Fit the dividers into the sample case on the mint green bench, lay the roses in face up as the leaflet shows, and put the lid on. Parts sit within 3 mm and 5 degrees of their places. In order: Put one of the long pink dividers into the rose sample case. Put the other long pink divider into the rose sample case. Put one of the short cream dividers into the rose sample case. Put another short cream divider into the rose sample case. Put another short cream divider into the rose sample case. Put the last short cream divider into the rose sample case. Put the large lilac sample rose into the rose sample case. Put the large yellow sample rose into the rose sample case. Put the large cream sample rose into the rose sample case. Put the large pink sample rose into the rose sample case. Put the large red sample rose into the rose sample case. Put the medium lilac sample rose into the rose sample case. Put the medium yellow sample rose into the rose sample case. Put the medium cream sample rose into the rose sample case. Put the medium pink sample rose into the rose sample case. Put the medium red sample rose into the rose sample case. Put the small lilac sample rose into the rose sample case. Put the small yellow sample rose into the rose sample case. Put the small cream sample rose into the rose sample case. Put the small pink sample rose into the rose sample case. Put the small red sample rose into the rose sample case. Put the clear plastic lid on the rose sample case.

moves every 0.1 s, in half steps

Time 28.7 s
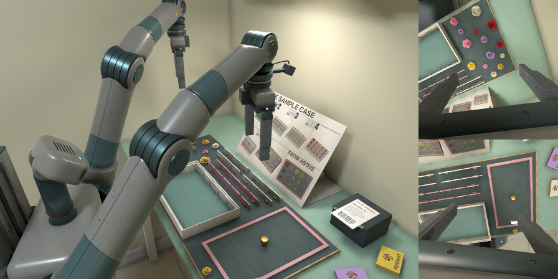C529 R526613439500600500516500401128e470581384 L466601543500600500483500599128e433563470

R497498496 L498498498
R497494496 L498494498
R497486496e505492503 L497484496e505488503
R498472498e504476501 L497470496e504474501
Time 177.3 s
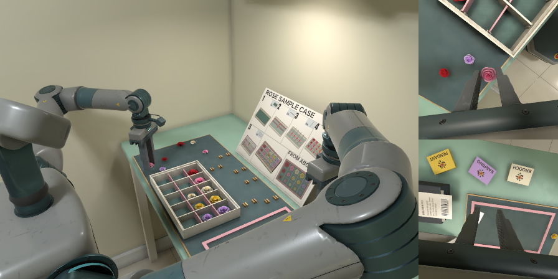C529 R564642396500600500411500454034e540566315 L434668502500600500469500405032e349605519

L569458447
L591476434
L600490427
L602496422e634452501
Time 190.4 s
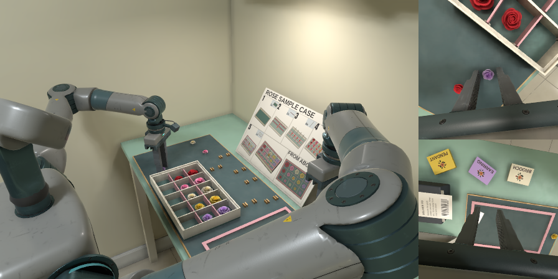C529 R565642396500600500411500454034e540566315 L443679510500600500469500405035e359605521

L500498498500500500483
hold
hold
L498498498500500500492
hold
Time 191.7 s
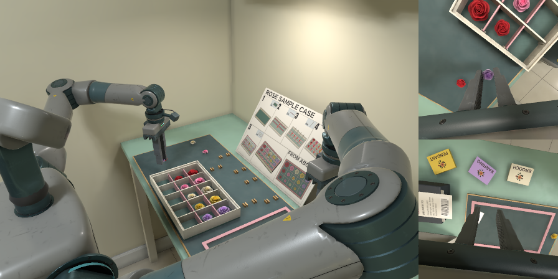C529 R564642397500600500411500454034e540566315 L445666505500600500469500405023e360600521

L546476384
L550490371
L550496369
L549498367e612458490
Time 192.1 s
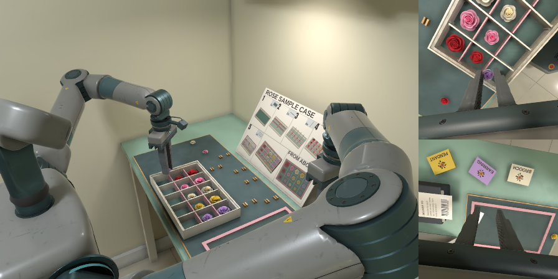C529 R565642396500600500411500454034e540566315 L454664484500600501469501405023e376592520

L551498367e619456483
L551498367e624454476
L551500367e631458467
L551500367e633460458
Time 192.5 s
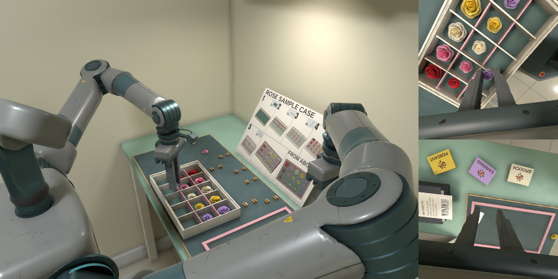C529 R565642396500600500411500454034e540566315 L463664461500600501469501405023e397583516

L551500367e634464450
L552500369e635468440
L552502369e632474434
L544512386e614486439
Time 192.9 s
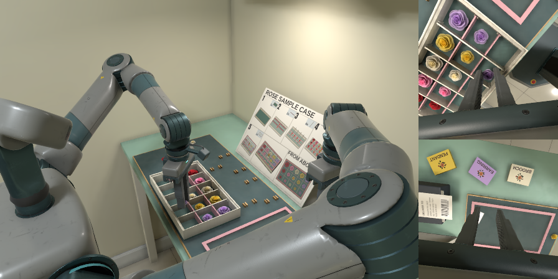C529 R565642396500600500411500454034e540566315 L472665438499600501469501405023e421576506

L532526416e588502455
L517530451
L507520479
hold
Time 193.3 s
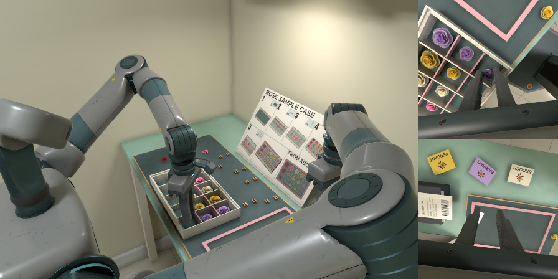C529 R565642396500600500411500454034e540566315 L475669430500600500469500405023e433577499

hold
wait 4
L498500502
hold
hold
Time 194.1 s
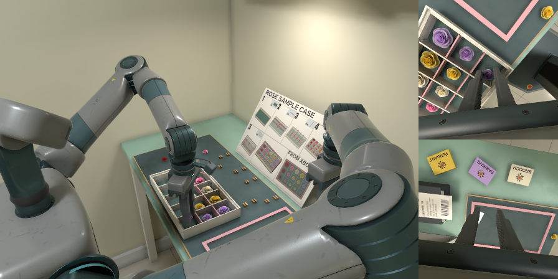C529 R565642396500600500411500454034e540566315 L475669430500600500469500405023e433577499

hold
L500512498500498500500
L499526496
L499538496
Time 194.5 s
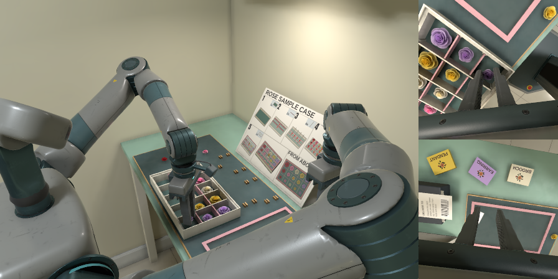C529 R565642396500600500411500454034e540566315 L475672430500600500470500405023e434578499

L500540498
L500530498
L498518498
L498508500
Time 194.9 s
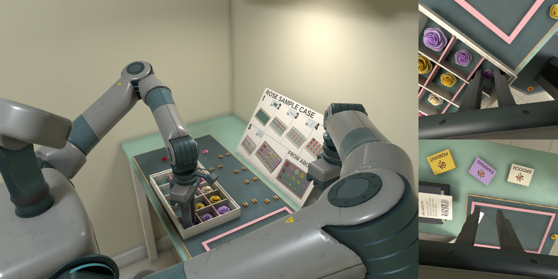C529 R565643396500600500411500454034e540566315 L476677430500600500470500405023e436582499

L498502500500500500510
L498500500500500500507
hold
hold
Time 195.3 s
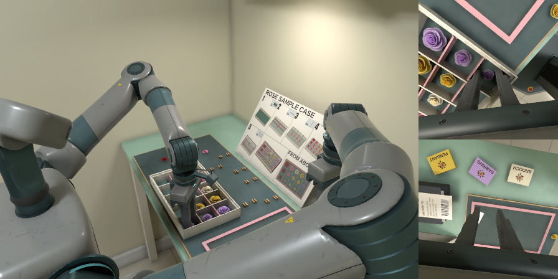C529 R565642396500600500411500454034e540566315 L476678430500600500470500405030e436582499

L498496500
L498484500
L498470500
L498454500
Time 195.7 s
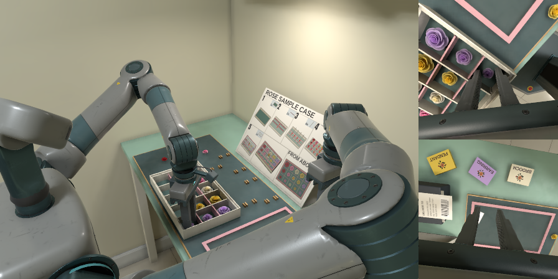C529 R565642396500600500411500454034e540566315 L475676430500600500470500405030e436581499

L499446494500498498500e485466492
L508448469500494500500e508460473
L519454437500488500500
L531470407500484500500
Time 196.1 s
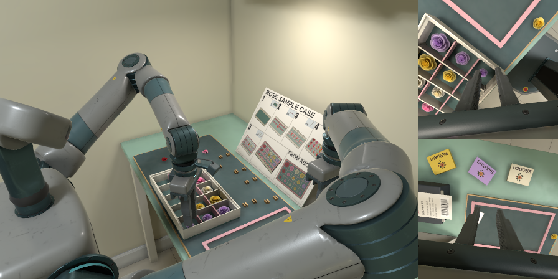C529 R565642396500600500411500454034e540566315 L478666423500600500474500403030e436574495

L536484390500482500500
L537496381500482500500
L539500379500480500505e586484396
L537506381500480498500e580490395
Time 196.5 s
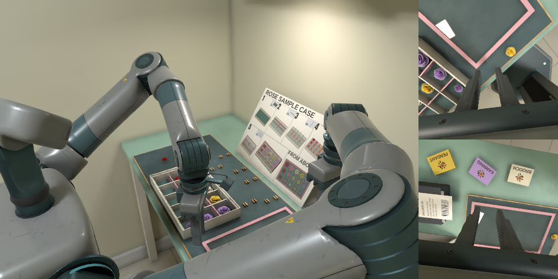C529 R565643396500600500411500454034e540566315 L485665403499600501485501401035e451570478

L534514390498482498500e570498401
L525528420498486498500
L513538454498488498500
L503530481
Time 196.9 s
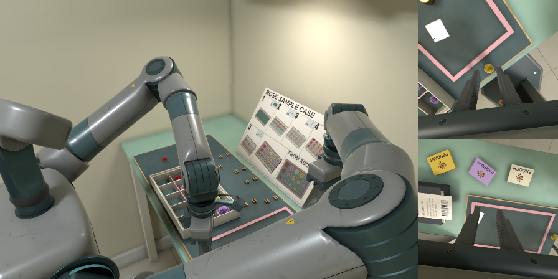C529 R565643396500600500411500454034e540566315 L489670390500600500494500400035e461570464

L499516496
hold
L498500500500500500500
hold
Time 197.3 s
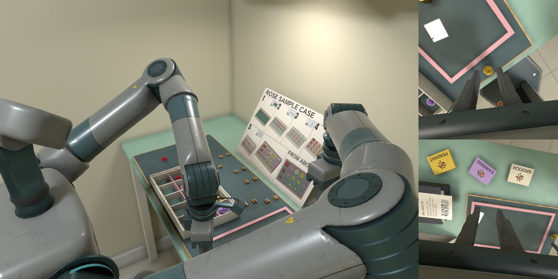C529 R565642396500600500411500454034e540566315 L489672389500600500495500400035e462571463

hold
L496512501500508500500
L494524499500516500500
L494534499500520500500
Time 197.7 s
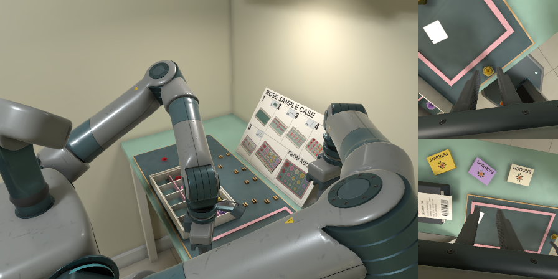C529 R565642396500600500411500454034e540566315 L489674389500600500489500401035e463573463

L496534501500520500500
L498526500
L496516501
L498506500500502498500
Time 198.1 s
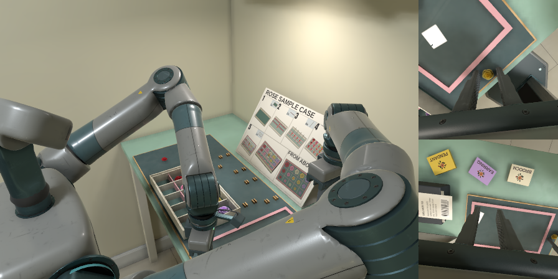C529 R565643396500600500411500454034e540566315 L489679389499600500482500402035e465576463

hold
hold
L498498500500500500483
hold
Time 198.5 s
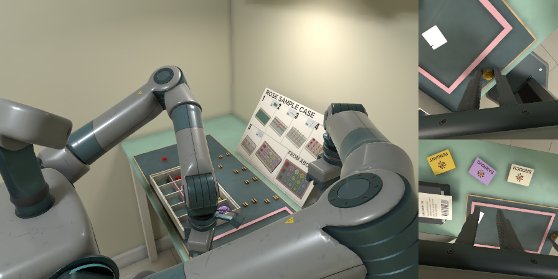C529 R565642396500600500411500454034e540566315 L489679389500600500482500402023e466577463

hold
L496498501
L496494501
L496476501500500500492
L496452503
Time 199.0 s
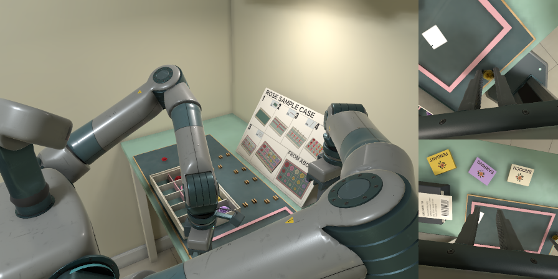C529 R565643396500600500411500454034e540566315 L488677389500600500482500402023e465576463

L494430513500502500500
L488424528500504500500
L476440558500506500500
L466464586500506500500
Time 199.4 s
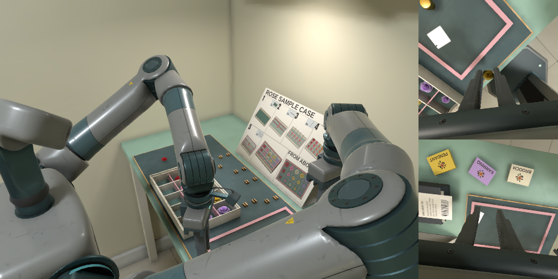C529 R565642396500600500411500454034e540566315 L486666396500600500479500402023e459570468

L457484605500506500500e427500594
L454494612500506500500e419506597
L454498612500508502500e415512595
L454498612502508502500
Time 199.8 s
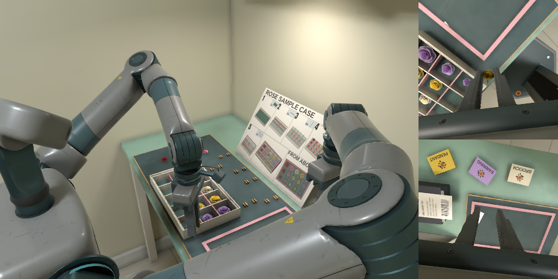C529 R565643396500600500411500454034e540566315 L480665413500600499476499403023e445571485

L454498612502508502500
L454500614502506500500
L456504612500506500500
L457508603500506500500e405532569
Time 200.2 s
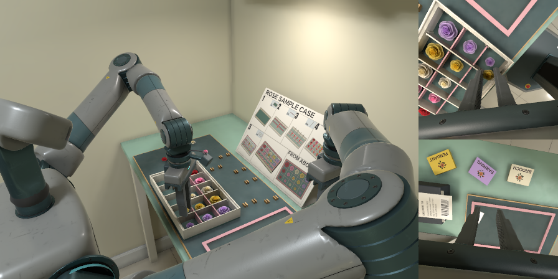C529 R565642396500600500411500454034e540566315 L472665435500600499471499404023e428575501

L467520578
L479528550502504502500
L489524522
hold
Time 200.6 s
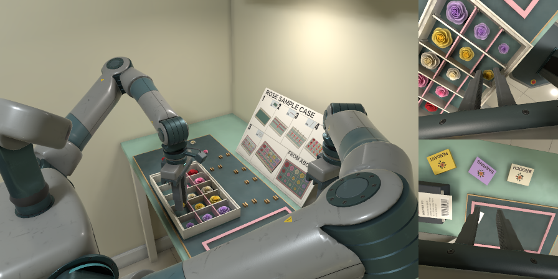C529 R565642396500600500411500454034e540566315 L468669443500600500469499405023e419580508

hold
hold
hold
hold
L502512500500500498500
